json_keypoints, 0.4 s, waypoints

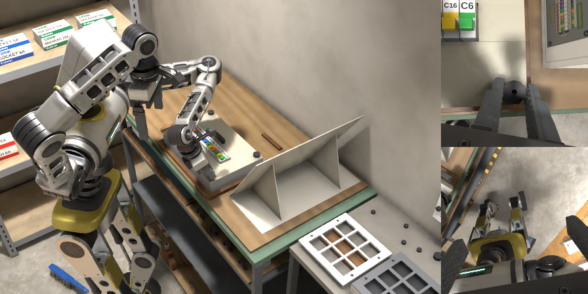R 298 -167 533, 0 0 -100, 0 -100 0, 110. L 366 113 104, 38 23 -90, 51 -86 -1, 24. Base. Camera 664 -1083 1281, -16 74 -66, 98 19 -3
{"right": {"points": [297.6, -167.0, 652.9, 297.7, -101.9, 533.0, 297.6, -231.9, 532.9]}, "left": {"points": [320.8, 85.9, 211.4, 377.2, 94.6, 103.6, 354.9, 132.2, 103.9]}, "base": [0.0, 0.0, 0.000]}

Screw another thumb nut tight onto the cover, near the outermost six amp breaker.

{"right": {"points": [297.4, -167.1, 652.9, 297.5, -101.9, 533.0, 297.5, -231.9, 532.8]}, "left": {"points": [320.8, 86.0, 206.3, 371.1, 104.8, 98.5, 361.0, 122.0, 98.6]}}
